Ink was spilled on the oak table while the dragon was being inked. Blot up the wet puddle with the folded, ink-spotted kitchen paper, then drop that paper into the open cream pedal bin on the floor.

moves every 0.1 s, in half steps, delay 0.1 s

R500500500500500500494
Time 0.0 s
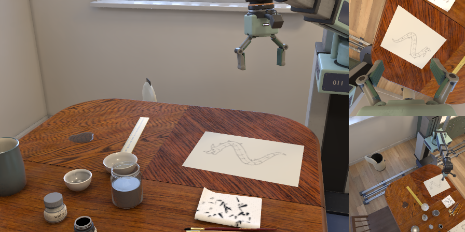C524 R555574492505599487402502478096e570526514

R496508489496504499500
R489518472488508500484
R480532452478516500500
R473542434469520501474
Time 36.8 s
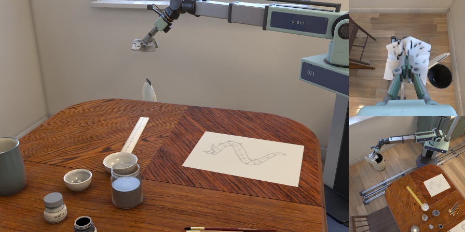C524 R469604723431571517525501597003e526565695

B500500438
B500500445
B500500452
B500500460
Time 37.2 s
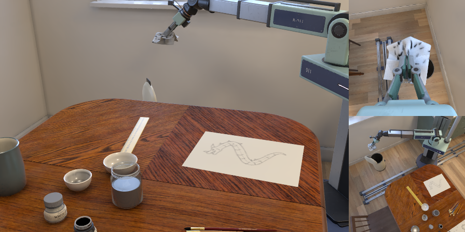C524 R493604757435571529541501591003e545565720

B500500469
B500500478
B500500487
hold
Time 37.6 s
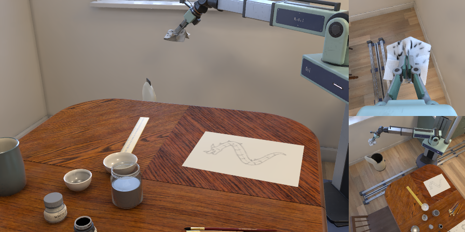C524 R506604771438571534549501587003e556565731

hold
hold
hold
hold
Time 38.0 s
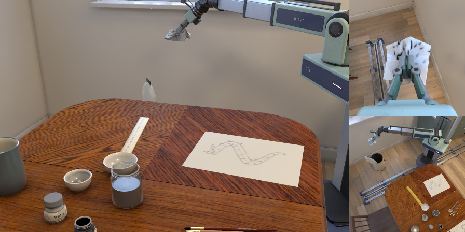C524 R507604772438571535550501587003e557565732

hold
hold
R496528510500502500500
R494558521498504498500
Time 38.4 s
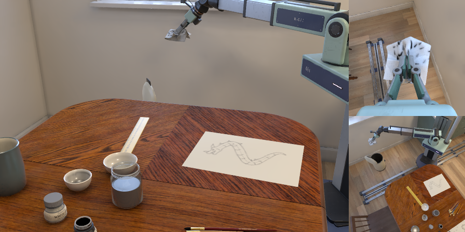C524 R507604772438571535550501587003e557565732

R490594535
R488612545499506496500
R488626545499506496500
R488632545499506496500
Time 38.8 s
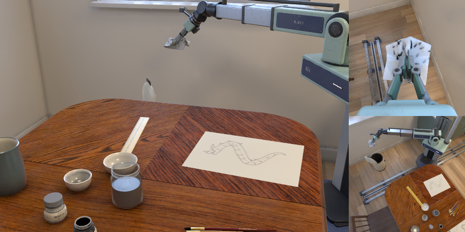C524 R505619777440572536552501586003e555575736

R489636539499506496500
R490638533
R493638527498504498500
R494638523498504498500
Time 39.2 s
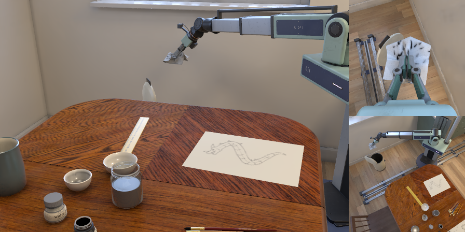C524 R504642784443573537554500584003e552594743

R495640517
R496640513
R499642508500502498500
R499640504
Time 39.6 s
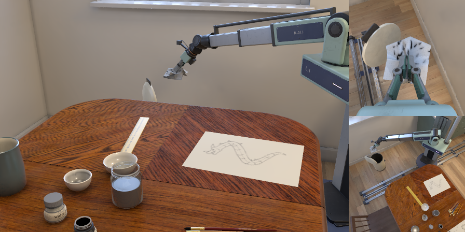C524 R503665787444574537555500583003e550614746

R500642500
R500642500
R500642500
R500640500
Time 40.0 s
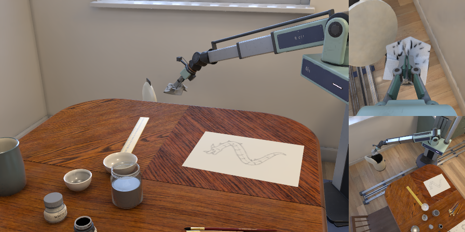C524 R503689787444574538556500583003e549635747

R500640500
R500640498
R500638498
R500630500
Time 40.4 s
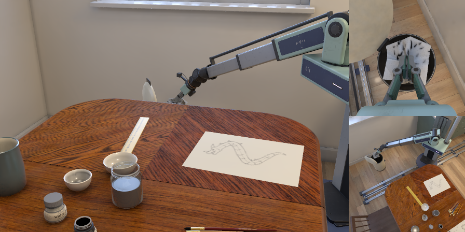C524 R503712787444574538556500583003e548656748

R500610500
R500586500
R500552498
R500524500
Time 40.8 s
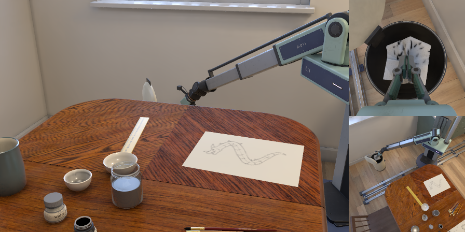C524 R503730787444574538556500583003e547674749

hold
hold
hold
hold
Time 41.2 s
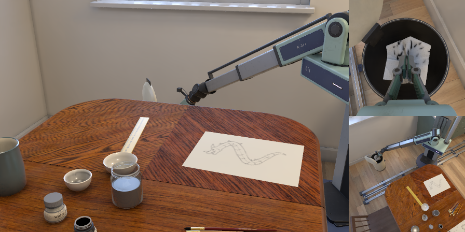C524 R503732787444574537556500583003e547677749

hold
hold
hold
hold
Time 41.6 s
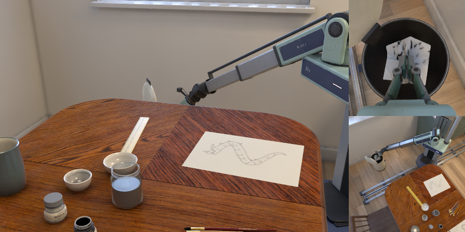C524 R503732787445574537556500583003e547677749

hold
R500500500500500500540
R500500500500500500540
R500500500500500500540
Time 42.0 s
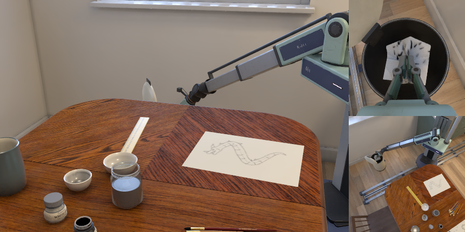C524 R503732787444574537556500583005e547677749

R500500500500500500540
R500500500500500500537
hold
hold
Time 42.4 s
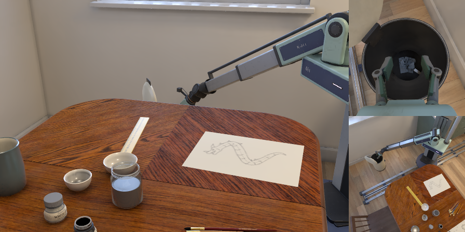C524 R503732787444574537556500583069e547677749

hold
hold
R500494500
R502486498500500500503
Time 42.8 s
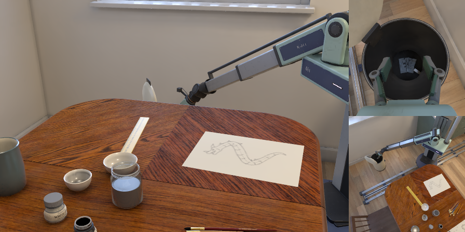C524 R503732787444574537556500583070e547677749

R507470495
R512452492500500500508
R516426489
R520406487500500500505
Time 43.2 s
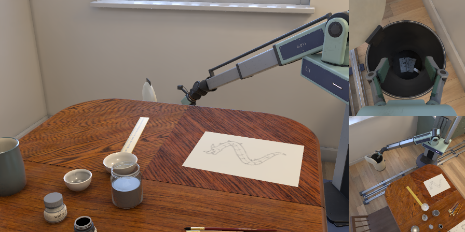C524 R504727786445574537556500583078e548673748

R523390486
R525384484500500500506
R525380484
R525382484500500500505
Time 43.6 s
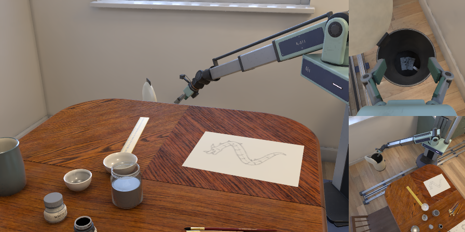C524 R507709784445574537556500583089e552658745

R525384486
R523392486500500500503
R520408487
R516426491
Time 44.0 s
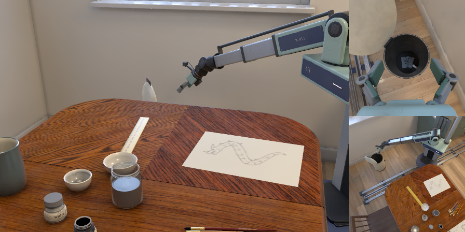C524 R511690781445574537556500583096e556640742

R511456496
R504478499
hold
hold
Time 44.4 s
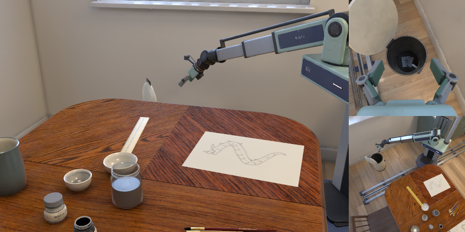C524 R513682780445574537556500583096e559631740

hold
hold
hold
hold
